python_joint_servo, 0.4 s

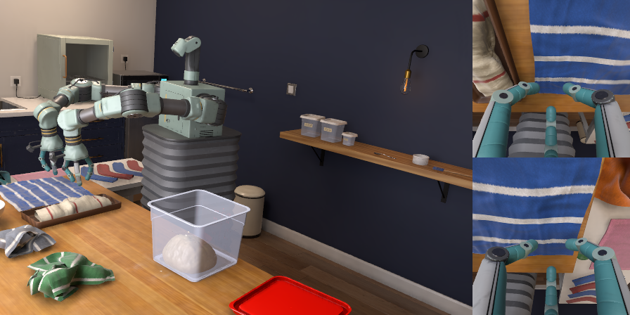R joints 93 25 -108 75 -108 99 -54, 556 -175 962, -15 -3 -99, -32 -94 8, 53, tips 0 -33 147, 30 17 147, -31 18 147. L joints 100 9 -118 76 -88 84 -17, 523 26 972, -16 -3 -99, 63 -77 -8, 44, tips 0 30 147, 26 -15 147, -26 -15 147. Torso joints 435. Base. Camera 1128 1793 1579, -59 -77 -25, -80 59 9
right.servo_j([1.618, 0.441, -1.877, 1.301, -1.888, 1.722, -0.943])
right.gripper.move(0.053)
right.move_thumb(0.000, -0.033, 0.147)
right.move_index(0.030, 0.017, 0.147)
right.move_middle(-0.031, 0.018, 0.147)
left.servo_j([1.739, 0.155, -2.058, 1.321, -1.538, 1.459, -0.295])
left.gripper.move(0.044)
left.move_thumb(0.000, 0.030, 0.147)
left.move_index(0.026, -0.015, 0.147)
left.move_middle(-0.026, -0.015, 0.147)
torso.move(0.435)
base.move(0.000, 0.000, 0.000)

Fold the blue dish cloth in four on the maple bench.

right.servo_j([1.575, 0.418, -1.879, 1.255, -1.886, 1.706, -0.929])
right.gripper.move(0.043)
right.move_thumb(0.000, -0.030, 0.147)
right.move_index(0.027, 0.016, 0.147)
right.move_middle(-0.026, 0.016, 0.147)
left.servo_j([1.664, 0.113, -2.069, 1.215, -1.535, 1.449, -0.345])
left.gripper.move(0.045)
left.move_index(0.026, -0.016, 0.147)
left.move_middle(-0.025, -0.015, 0.147)
